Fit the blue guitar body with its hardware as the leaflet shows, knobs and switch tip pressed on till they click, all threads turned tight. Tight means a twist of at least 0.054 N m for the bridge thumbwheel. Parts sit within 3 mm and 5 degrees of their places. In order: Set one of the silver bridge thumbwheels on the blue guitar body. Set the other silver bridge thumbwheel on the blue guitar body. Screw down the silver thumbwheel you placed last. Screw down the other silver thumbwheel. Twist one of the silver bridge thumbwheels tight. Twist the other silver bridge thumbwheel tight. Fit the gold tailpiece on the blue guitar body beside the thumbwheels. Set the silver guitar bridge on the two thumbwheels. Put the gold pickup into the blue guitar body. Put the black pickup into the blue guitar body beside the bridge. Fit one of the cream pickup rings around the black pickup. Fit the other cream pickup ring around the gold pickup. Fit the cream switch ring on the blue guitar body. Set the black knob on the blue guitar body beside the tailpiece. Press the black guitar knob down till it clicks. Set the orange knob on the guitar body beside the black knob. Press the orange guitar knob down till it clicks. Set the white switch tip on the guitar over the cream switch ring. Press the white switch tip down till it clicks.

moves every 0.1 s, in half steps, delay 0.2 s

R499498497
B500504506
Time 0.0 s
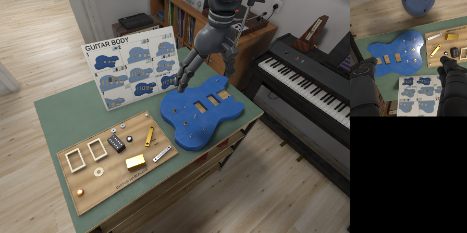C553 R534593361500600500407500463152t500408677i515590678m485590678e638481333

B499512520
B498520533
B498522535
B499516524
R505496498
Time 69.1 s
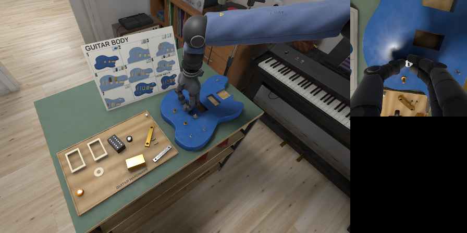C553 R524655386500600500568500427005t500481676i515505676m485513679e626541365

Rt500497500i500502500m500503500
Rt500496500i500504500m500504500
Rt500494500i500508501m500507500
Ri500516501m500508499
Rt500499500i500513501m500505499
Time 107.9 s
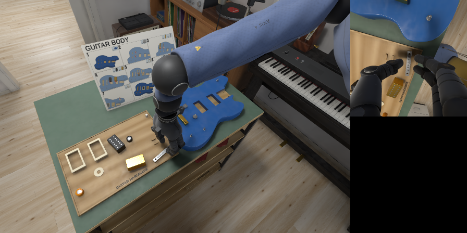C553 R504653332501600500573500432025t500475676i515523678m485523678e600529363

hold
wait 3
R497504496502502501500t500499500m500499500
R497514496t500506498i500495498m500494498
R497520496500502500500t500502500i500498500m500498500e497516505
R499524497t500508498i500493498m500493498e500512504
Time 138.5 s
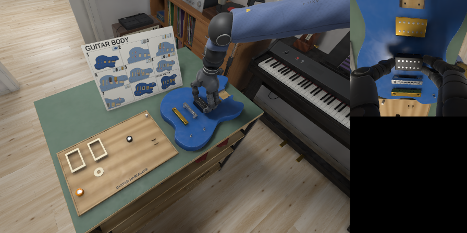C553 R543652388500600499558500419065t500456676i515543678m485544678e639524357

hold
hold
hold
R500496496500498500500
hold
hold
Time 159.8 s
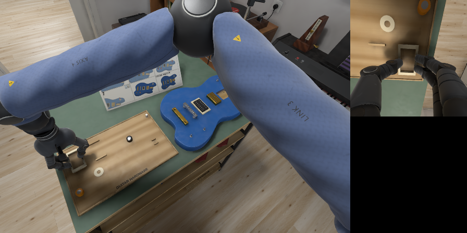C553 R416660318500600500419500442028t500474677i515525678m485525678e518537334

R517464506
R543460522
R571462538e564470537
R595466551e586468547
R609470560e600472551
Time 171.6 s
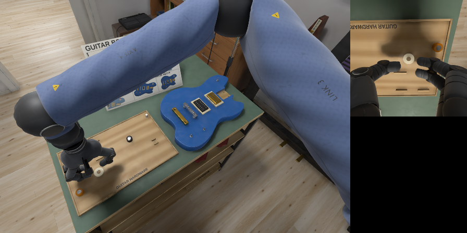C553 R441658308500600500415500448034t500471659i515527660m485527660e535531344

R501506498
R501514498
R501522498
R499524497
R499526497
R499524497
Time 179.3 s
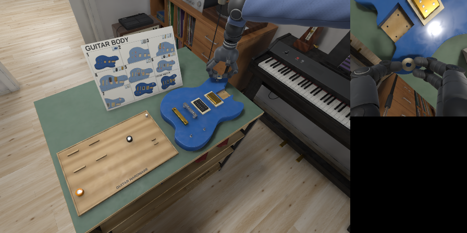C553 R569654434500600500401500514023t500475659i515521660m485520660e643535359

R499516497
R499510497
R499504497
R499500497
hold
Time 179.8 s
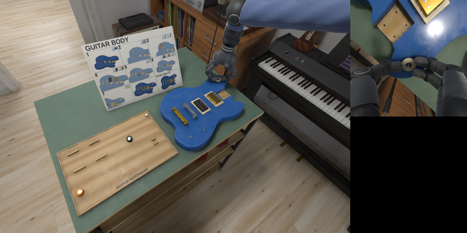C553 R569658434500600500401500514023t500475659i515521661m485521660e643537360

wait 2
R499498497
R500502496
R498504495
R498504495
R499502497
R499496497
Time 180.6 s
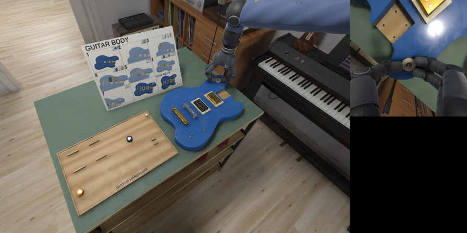C553 R569659434500600500401500514023t500475659i515521661m485521660e643538360

Ri500494498m500496499
hold
hold
hold
hold
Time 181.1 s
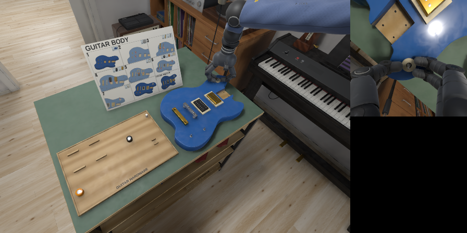C553 R569659434500600500401500514022t500475659i515521661m485520660e643538360

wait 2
R502498496
R500498496
hold
R498498495
hold
R500500496
hold
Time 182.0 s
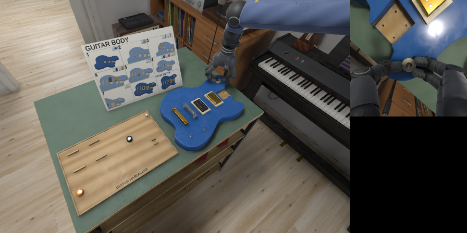C553 R569659434500600500401500514022t500475659i515521661m485519660e644538360

R502498496
hold
hold
R501498498
hold
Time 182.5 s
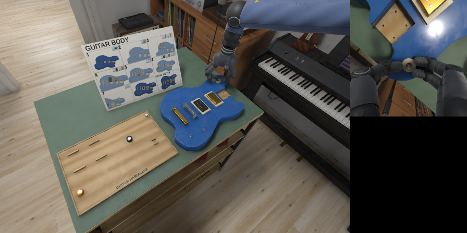C553 R569659434500600500401500514022t500475659i515521661m485520660e644538360

R499498497
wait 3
R500500496t500504499i500496498m500498500
Rt500501500i500499500m500499500
Rt500499500i500501500m500501500
Rt500497500i500503500m500503500
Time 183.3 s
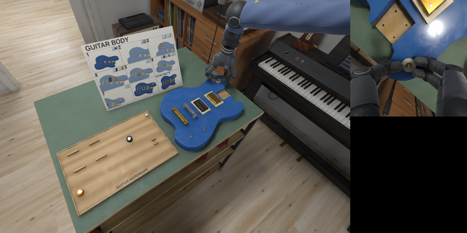C553 R569660434500600500401500514022t500475659i515521661m485519660e644538360

Rt500496500i500504500m500504500
Rt500494500i500507500m500507500
Rt500497499i500506499m500506500
Rt500499499i500505499
R497488496t500501500
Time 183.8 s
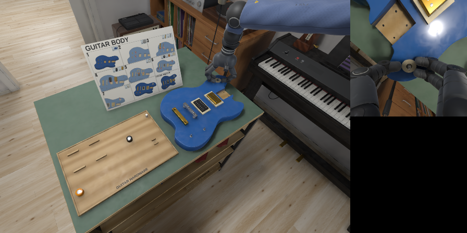C553 R570660434500600500401500514030t500471659i515524661m485524660e644539360

R497474496i500500499
R489456490i500499500
R474442476500498500500
R449444454498494499500e481474498
R422460432498492499500e468478503
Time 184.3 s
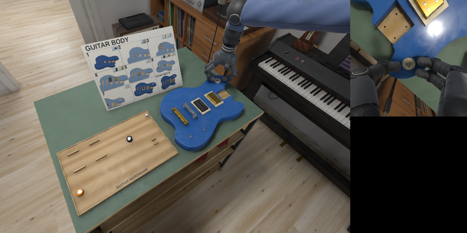C553 R568654432500600500401500514035t500471659i515528660m485528660e644535359

R407476421500488500500e462484506
R404490417500486500500e456490508
R404494417498486499500e451494510
R403498415498486499500e446500512
R403500415499484502500e444498511
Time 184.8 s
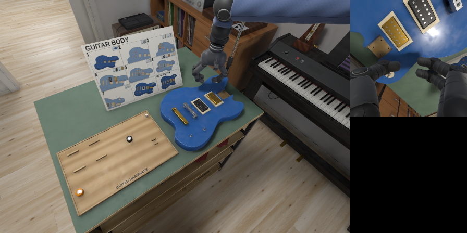C553 R546647414500600501400500504035t500471659i515528660m485528660e634529360

R403502415499484502500e440498509
R404502417499484502500e436500510
R404504417497482501500e431504510
R404506417497482501500e425504509
R405508415500484500500e420504506
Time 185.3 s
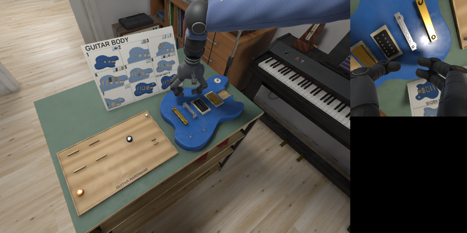C553 R521648392500600500401500489035t500471659i515528660m485528660e617527362

R404508417500484500500e419506504
R404510417499484502500e413508501
R404510417499484502500e412510498
R405512415499484502500e407512496
R405514415499486502500e406514493
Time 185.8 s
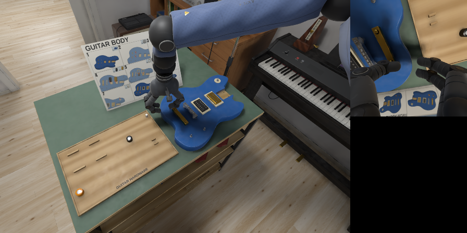C553 R495651370500600500403500474035t500471659i515528660m485528660e594527362

R406514418500486500500e405516491
R416516425500488500500e413518488
R428516437499490502500e428516488
R449512454499494502500
R469508472
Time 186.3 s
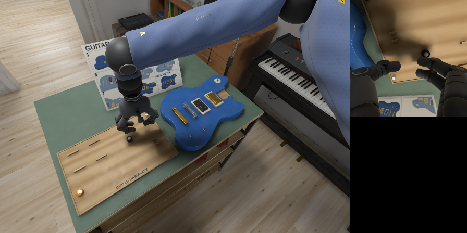C553 R471655349501600500407501462035t500471659i515528660m485528660e570530359

R484504483
R493500492499498502500
R495500496
hold
R499498497
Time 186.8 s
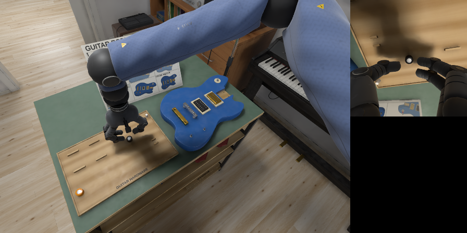C553 R465657344500600499408500460035t500471659i515528660m485528660e565532358

hold
hold
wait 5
R501508498t500505500i500495500m500495500
R501516498503500499500
R500522500i500495500
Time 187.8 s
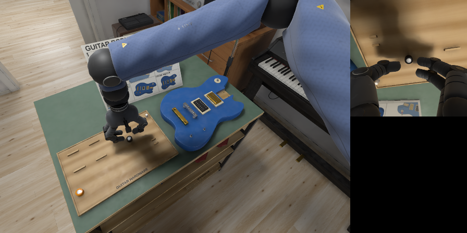C553 R465658344500600499408499460033t500472659i515527660m485527660e565532358

R499524497t500503500i500496500m500496500
R501522498t500499499i500499500m500499500
R501516498t500505497i500495498m500495498
R499510497t500500499i500498499m500499500
R499506497t500507497i500494497m500494498
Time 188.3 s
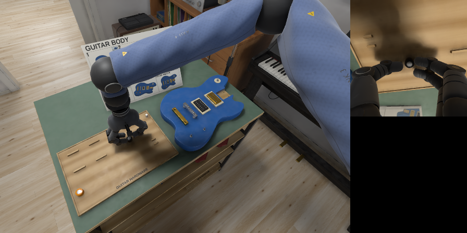C553 R465664344500600500408500460023t500476658i515521660m485522659e564536359

Rt500500501i500502501m500501501
hold
Rt500497502
hold
Rt500504501i500496501m500496501
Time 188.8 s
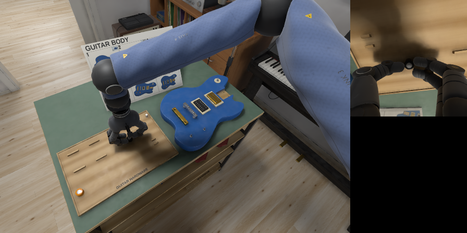C553 R465665344500600500408500460020t500478658i515521660m485521660e563537359

Rt500506500
Ri500495500m500495500
Rt500504500i500494500m500495500
Rt500499500i500499499m500499499
Rt500501498i500498498m500498498
Rt500503497i500497497m500497497
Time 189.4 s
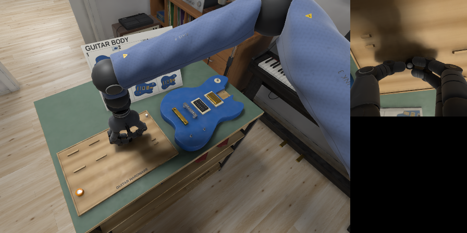C553 R465665344500600500408500460012t500482659i515517661m485517661e563537359

Rt500504497i500497498m500497498
Rt500505498i500496499m500496499
hold
hold
R499492497i500496498
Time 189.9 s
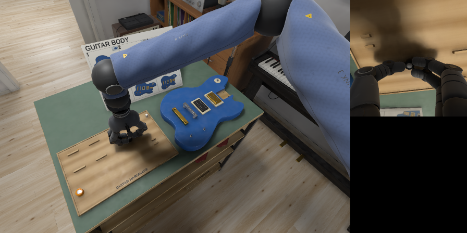C553 R465665344500600500408500460013t500481658i515517660m485517660e563537359

R500486496
R502472496e508482497
R510462498500496500500e515472496
R533452500500478500500
R562450500498456499500
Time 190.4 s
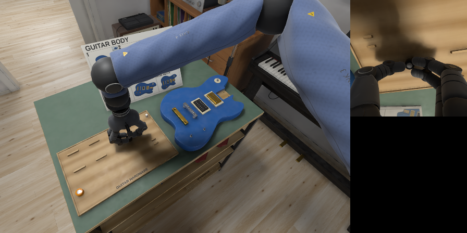C553 R465662344500600500409500459012t500482659i515517661m485516660e565533358

R588458502498434499500
R601470501500420500500e590456502
R604480500500416500500e591458499
R599484500499414497500e589464498
R599490500499414497500e586474496
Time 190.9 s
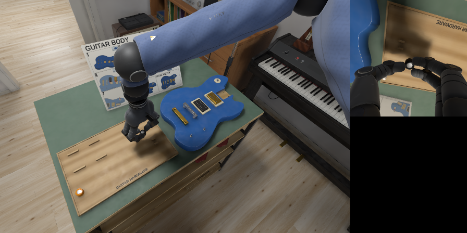C553 R486652345499600500442500418012t500482659i515517661m485516660e587520359

R599494500499414497500e588478495
R603496502501416498500e594482493
R605498503501418498500e595486492
R593502500498430499500e586492492
R574504497498446499500e570498493
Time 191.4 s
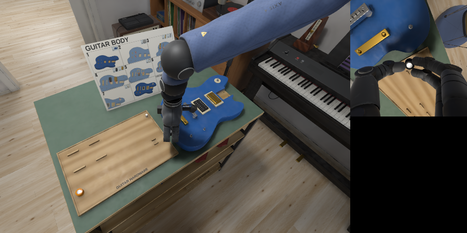C553 R513650346500600500518501402012t500482659i515517661m485516660e612514357

R549504499501466498500e551512500
R529502498501482498500e535524505
R514500498499490497500e522528510
R507498499e515526509
Re508518506
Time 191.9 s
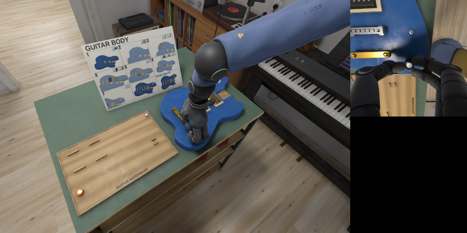C553 R528652346499600500552500414012t500482659i515517661m485516660e624515356

hold
hold
hold
R499498497
hold
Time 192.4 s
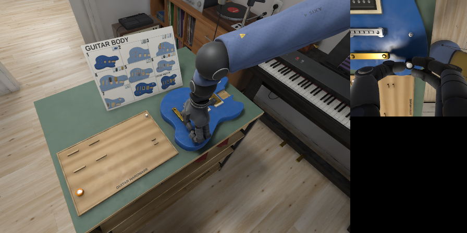C553 R529652346500600500553499415012t500482659i515517661m485516660e626518357

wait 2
R499500497
R498502499
R500504500
R500506500
R499508497502500501500
R499508497
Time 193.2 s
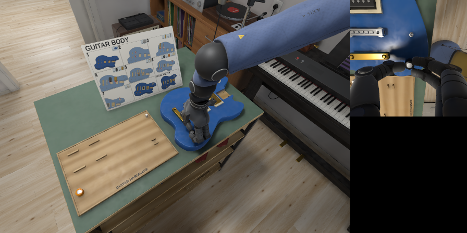C553 R529653347500600499553499415012t500482659i515517661m485516660e626519358

R500506496
R499506497
R499506497
R499506497
hold
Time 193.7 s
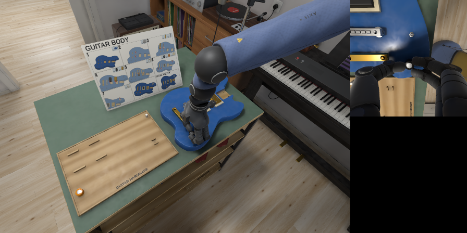C553 R529655347500600500553500415012t500482658i515516660m485516660e625521358

hold
hold
R499498497t500502499i500498499m500498499
R499500497t500500499i500499500m500499500
Rt500498500i500502500m500502500
Rt500497500i500503500m500503500
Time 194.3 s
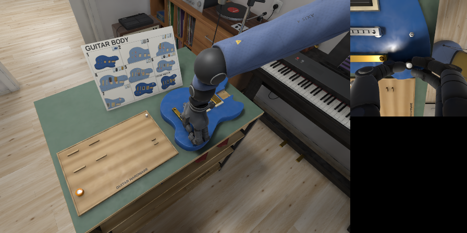C553 R529656346500600500553500415012t500482658i515516660m485516660e625521359

Rt500496501i500505500m500505500
Rt500497500
Rt500498500
R499496497
R499488497
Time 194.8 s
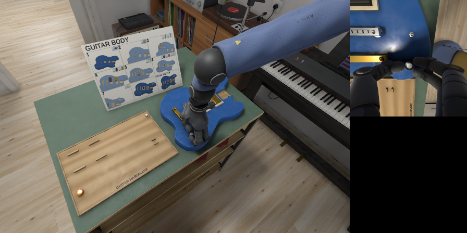C553 R529657347500600500553500415020t500478658i515521660m485521661e625521359

R502480496m500500499
R503482493
R504490486
R510496478
R512498475
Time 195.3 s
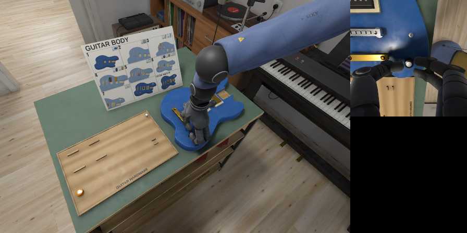C553 R530654346500600500553500415021t500477658i515521660m485521660e626520358

R509502482
R502506490e502502501
R500508496
R499508497
R499508497
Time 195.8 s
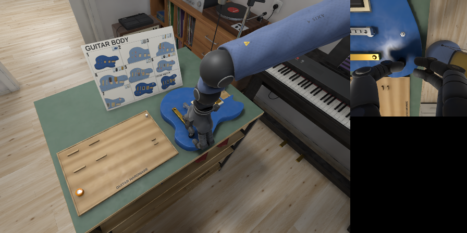C553 R532655342500600500553500415021t500477658i515521660m485521660e627520358

R501510498
R502514496t500499502
R502514496
R502514496t500498504
Rt500498505
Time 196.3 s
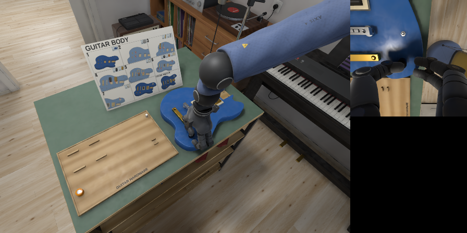C553 R532656342499600501553501415020t500479656i515521660m485521660e627521358

R503512495t500497506
hold
R503514495t500496507
R502518496t500495507
R502520496t500495508
R502524496t500494508
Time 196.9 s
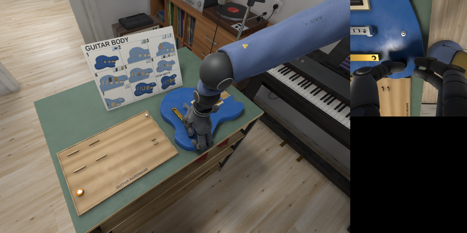C553 R532656342499600502553502415019t500480656i515521660m485521660e627521358

R504524495
Rt500492509
Rt500491510
hold
Rt500490510
R503520495t500489511
R503504493
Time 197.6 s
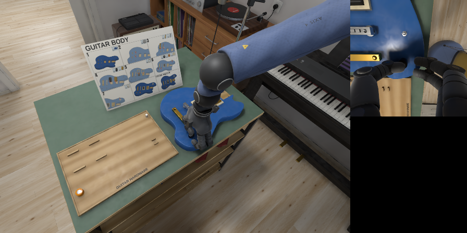C553 R531656343498600502553503415018t500480656i515521660m485521660e627521358

R503490493t500488511
R500488500
R495490506t500490506
R489494515t500493503
R483498521t500496501e488500503
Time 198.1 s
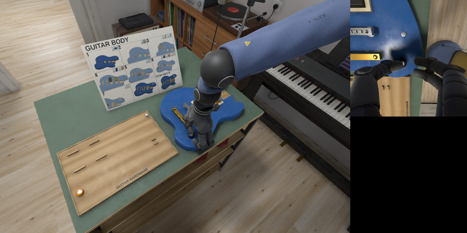C553 R532654343499600501553501415026t500473665i515521660m485521660e628520358

R486504516t500502497
R493506506t500507494
R501508498t500508494
R502510496t500505495
R499508497
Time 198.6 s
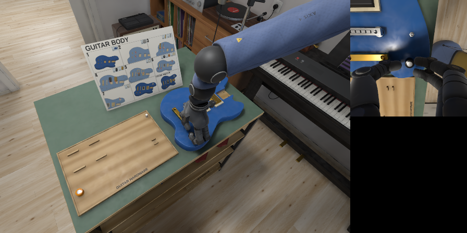C553 R529655347500600500553500415024t500475661i515521660m485521660e625520358

Rt500501499
R499500497
hold
hold
Ri500499500
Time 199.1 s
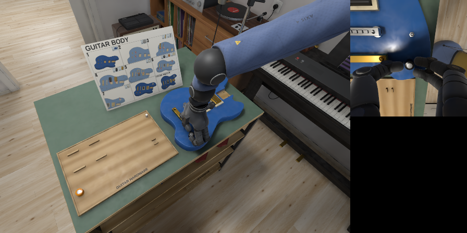C553 R530657346500600500553500415021t500477659i515521660m485521660e625522359

Rt500505500i500495500m500495500
hold
Ri500495500
Rt500503500i500495500m500495500
Rt500498500i500495500m500501500
Rt500499500i500499500m500499500
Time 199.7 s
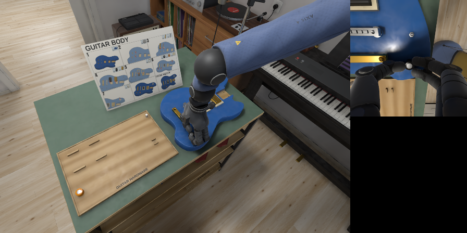C553 R529657346500600500553500415012t500481659i515515661m485517661e625521359

Rt500501498i500498498m500498498
Rt500504498i500498498m500497499
Rt500503498
Rm500497499
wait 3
Ri500497498
R499496497
R499494497
hold
Rt500503499m500496498
hold
Rt500504498i500496498
Rt500503498i500497498m500497498
Rt500501499i500499499m500499499
R498498499t500499500i500501500m500501500
Rt500497500i500502500m500502500
Rt500496500i500504500m500504500
Ri500504500m500504500
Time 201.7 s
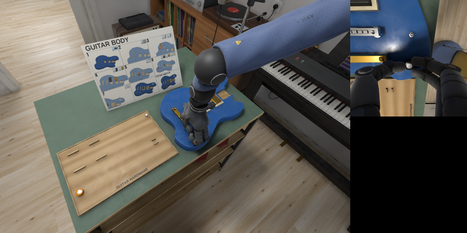C553 R529657347500600500553500415013t500481658i515516660m485518660e625521359

Rt500498500i500505500
R498496495i500503500m500501500
R496484494
R489472490
R462474478e466484497
